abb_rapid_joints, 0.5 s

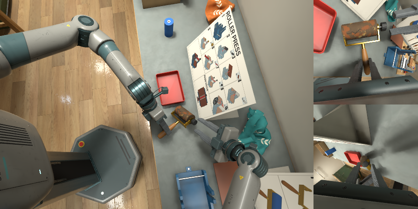R joints 61 42 -70 78 -67 70 -121, 641 -165 122, -12 70 -70, -63 -60 -49, 42. L joints 56 24 -86 106 56 -51 92, 516 -102 49, 10 -61 -79, 13 -78 61, 23. Torso joints 787. Base. Camera 458 -199 890, 9 26 -96, 87 -49 -5
T_ROB_R: MoveAbsJ [60.8,42.0,-70.1,78.1,-66.8,69.9,-120.6], vmax, fine, tool0;
T_ROB_R: g_MoveTo 41.5;
T_ROB_L: MoveAbsJ [56.4,23.9,-86.2,106.2,56.5,-50.8,91.6], vmax, fine, tool0;
T_ROB_L: g_MoveTo 23.1;
Set_torso [787.2];
Set_base [0.0,0.0,0.0];

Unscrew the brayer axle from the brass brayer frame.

T_ROB_R: MoveAbsJ [59.4,41.7,-73.0,70.8,-63.8,69.3,-100.3], vmax, fine, tool0;
T_ROB_L: MoveAbsJ [64.2,9.8,-91.9,96.9,59.8,-72.4,98.3], vmax, fine, tool0;
T_ROB_L: g_MoveTo 13.4;
Set_base [0.0,-0.1,0.0];
